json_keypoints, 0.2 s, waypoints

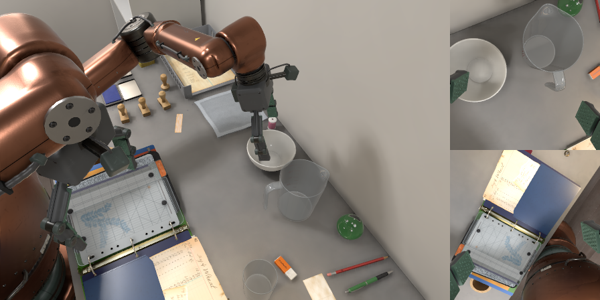R 506 74 403, 0 0 -100, 0 -100 0, 138. L 690 441 235, 29 1 -96, 12 -99 3, 138. Camera 779 -123 870, -22 59 -77, 94 33 -1
{"right": {"points": [506.0, 74.1, 523.3, 505.6, 153.0, 403.2, 505.9, -5.0, 403.4]}, "left": {"points": [655.1, 439.7, 349.6, 699.2, 362.2, 236.9, 680.9, 519.1, 232.6]}}

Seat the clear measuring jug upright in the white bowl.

{"right": {"points": [505.3, 74.2, 523.3, 505.0, 153.1, 403.2, 505.3, -4.9, 403.3]}, "left": {"points": [664.4, 406.4, 354.1, 710.2, 329.8, 241.5, 698.2, 487.3, 240.3]}}
